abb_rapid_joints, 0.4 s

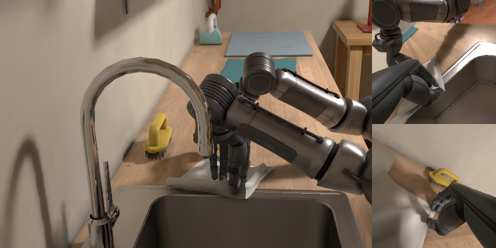R joints 43 -9 81 -29 -92 32, 763 -122 18, -2 -6 -100, 91 -42 0, 27, tips 19 35 147, 25 79 149, 5 81 149, -15 76 145, -33 78 130. L joints 51 4 67 46 -108 -72, 701 71 31, 1 4 -100, 17 98 4, 3, tips 17 -47 146, 25 -68 149, 5 -69 148, -15 -64 145, -33 -66 130. Torso joints 789. Camera 653 1013 527, 15 -92 -35, -99 -14 -4
T_ROB_R: MoveAbsJ [42.5,-9.1,80.9,-28.8,-92.3,31.8], vmax, fine, tool0;
T_ROB_R: g_MoveTo 27.4;
T_ROB_R: Set_thumb [18.8,34.9,147.0];
T_ROB_R: Set_index [25.0,79.1,148.9];
T_ROB_R: Set_middle [5.3,81.1,148.5];
T_ROB_R: Set_ring [-15.0,75.6,144.8];
T_ROB_R: Set_little [-33.0,78.3,130.1];
T_ROB_L: MoveAbsJ [50.8,4.0,66.5,46.0,-107.5,-72.3], vmax, fine, tool0;
T_ROB_L: g_MoveTo 3.2;
T_ROB_L: Set_thumb [17.4,-47.0,146.3];
T_ROB_L: Set_index [24.9,-67.5,148.6];
T_ROB_L: Set_middle [4.8,-68.6,148.2];
T_ROB_L: Set_ring [-14.9,-63.9,145.0];
T_ROB_L: Set_little [-32.9,-66.2,129.9];
Set_torso [788.7];

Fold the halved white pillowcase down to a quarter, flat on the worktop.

T_ROB_R: MoveAbsJ [42.1,-6.7,81.3,-26.5,-92.2,31.2], vmax, fine, tool0;
T_ROB_R: g_MoveTo 30.5;
T_ROB_R: Set_thumb [18.4,31.7,147.8];
T_ROB_R: Set_index [25.0,79.7,149.1];
T_ROB_R: Set_middle [5.2,81.5,148.5];
T_ROB_R: Set_ring [-15.0,76.0,144.8];
T_ROB_R: Set_little [-32.9,78.8,130.1];
T_ROB_L: MoveAbsJ [52.2,2.3,63.9,44.6,-106.0,-72.5], vmax, fine, tool0;
T_ROB_L: g_MoveTo 0.0;
T_ROB_L: Set_thumb [19.2,-52.4,144.3];
T_ROB_L: Set_index [24.6,-62.6,146.9];
T_ROB_L: Set_middle [4.9,-67.1,147.5];
T_ROB_L: Set_ring [-14.9,-63.7,145.0];
T_ROB_L: Set_little [-32.8,-66.1,129.9];
